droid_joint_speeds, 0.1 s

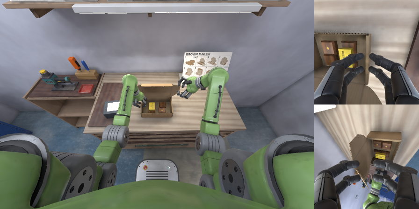R joints 11 -15 72 65 80 -127 -132, 560 -147 251, 38 50 -78, -92 11 -38, 28, tips 19 -22 130, 18 22 130, -18 22 130, -18 -22 130. L joints -5 0 56 49 55 -130 -36, 543 125 93, 1 -14 -99, 0 99 -14, 12, tips 19 13 146, 18 -15 147, -18 -14 146, -18 13 146. Torso joints 739. Base. Head 0 57. Camera 97 1 778, 55 0 -84, 0 -100 0

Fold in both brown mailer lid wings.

[0.18, 1.45, -0.74, -1.57, 0.45, -0.25, -0.11, 0.78, 0.000, 0.000, 0.000, 0.000, 0.000, 0.000, 0.000, 0.000, 0.000, 0.000, 0.000, 0.000, 0.27, -0.32, 0.09, 0.64, 0.12, -0.05, -1.11, 0.79, 0.000, 0.000, 0.000, 0.000, 0.000, 0.000, 0.000, 0.000, 0.000, 0.000, 0.000, 0.000, 0.001, 0.000, 0.000, 0.00, 0.00, 0.00]
